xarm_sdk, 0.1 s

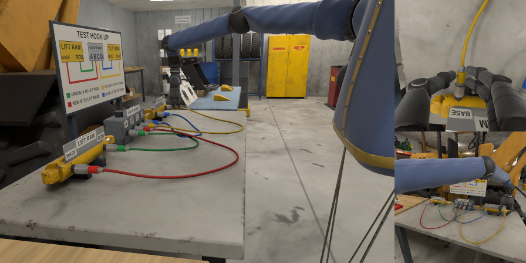R 913 -756 75, -1 0 -100, -17 99 0, 19, tips 0 -20 176, 15 21 178, -15 22 179. Base. Camera 331 758 354, 28 -92 -27, -96 -28 -2
arm.set_servo_cartesian([913.1, -755.9, 74.7, 179.9, -0.8, -170.2])
arm.set_gripper_position(106)
arm.move_thumb(0.0, -20.3, 176.0)
arm.move_index(15.2, 20.6, 177.9)
arm.move_middle(-15.2, 22.1, 178.7)
base.move(0.0, 0.0, 0.0)

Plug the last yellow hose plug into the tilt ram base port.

arm.set_servo_cartesian([902.7, -751.7, 102.3, 181.4, 0.9, -170.1])
arm.set_gripper_position(270)
arm.move_thumb(0.0, -36.3, 176.0)
arm.move_index(15.2, 35.8, 177.9)
arm.move_middle(-15.2, 36.3, 177.6)
base.move(-0.1, -0.1, 0.0)
